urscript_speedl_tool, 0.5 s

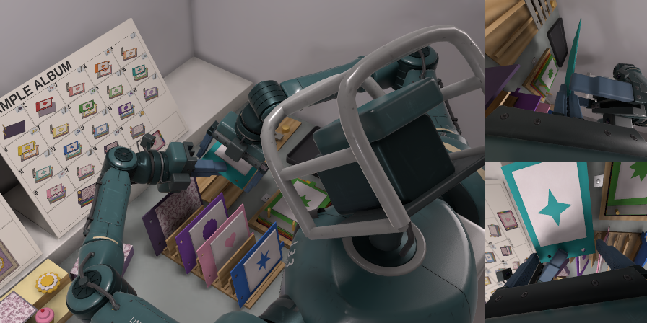R -32 872 860, -39 92 9, 81 39 -44, 110. L -46 875 863, 89 34 31, 38 -92 -8, 2. Base. Camera 1037, 0 70 71, 100 0 0

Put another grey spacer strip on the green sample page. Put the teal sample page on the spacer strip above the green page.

speedl(in_tool([0.000, 0.002, 0.002, 0.00, 0.00, 0.00]), a=5) # right
rq_move(32) # right
speedl(in_tool([0.000, 0.000, 0.000, 0.00, 0.00, 0.00]), a=5) # left
rq_move(255) # left
set_base([0.000, 0.000, 0.000])
